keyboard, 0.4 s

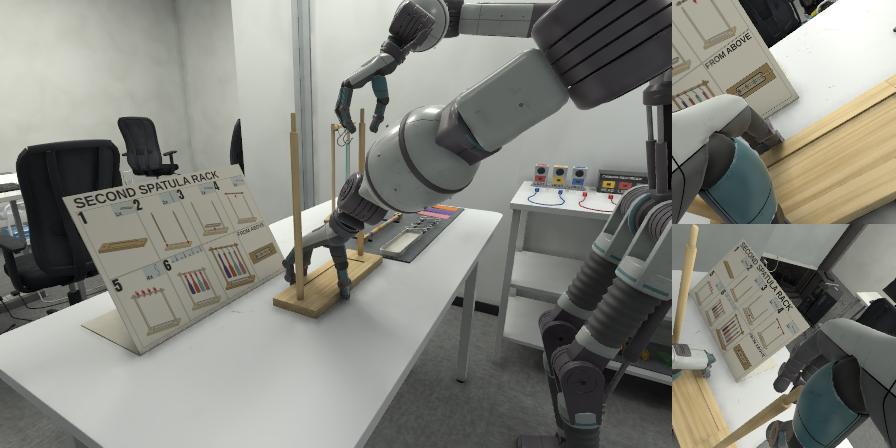R 66 58 980, 1 100 1, -100 1 -6, 32, tips 21 32 153, 34 86 154, 9 84 154. L -39 400 804, -1 100 1, 87 2 -49, 107, tips 19 7 153, 30 -123 156, 6 -119 155. Base. Camera 420, 0 30 95, 100 1 0

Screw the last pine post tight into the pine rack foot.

R> w1 q31 x3 index 0 -1 1 L> f1 x15 thumb 3 0 1
